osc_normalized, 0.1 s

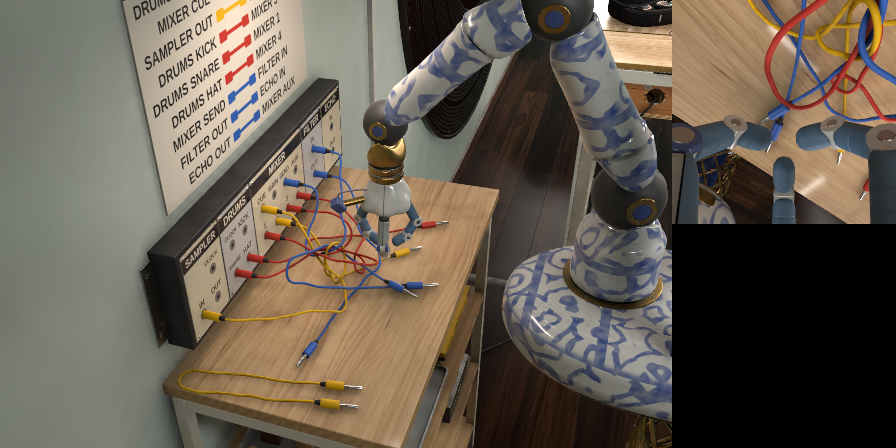R 447 45 105, 1 0 -100, 22 -98 0, 23, tips 0 -19 132, 17 10 132, -17 10 132. Base. Camera 90 1079 896, 33 -76 -56, -93 -37 -5

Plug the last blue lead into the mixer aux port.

[-0.009, -0.016, -0.061, 0.005, -0.044, -0.085, 0.60, 0.000, 0.000, 0.000, 0.000, 0.000, 0.000, 0.000, 0.000, 0.000, 0.000, 0.000, 0.000]
